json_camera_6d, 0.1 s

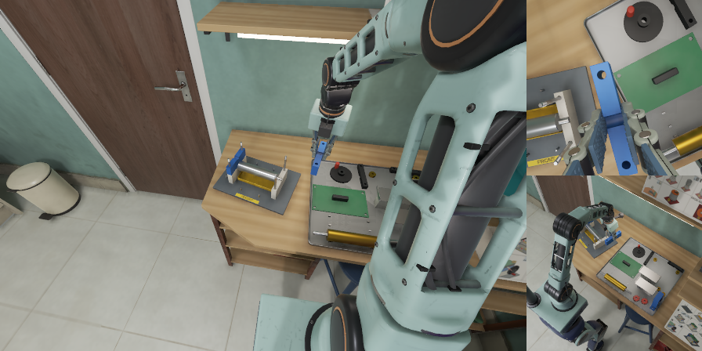R 183 -73 711, 6 52 85, 93 29 -24, 20. Base. Camera 738, 0 -64 -77
{"arm": {"position": [0.183, -0.073, 0.711], "rotation": [0.369, -0.804, 0.466, 0.927, 0.286, -0.242], "gripper": 0.020}, "base": [0.000, 0.000, 0.000]}

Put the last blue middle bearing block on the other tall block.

{"arm": {"position": [0.130, -0.070, 0.725], "rotation": [0.386, -0.799, 0.460, 0.921, 0.302, -0.247], "gripper": 0.010}, "base": [0.000, 0.000, 0.000]}
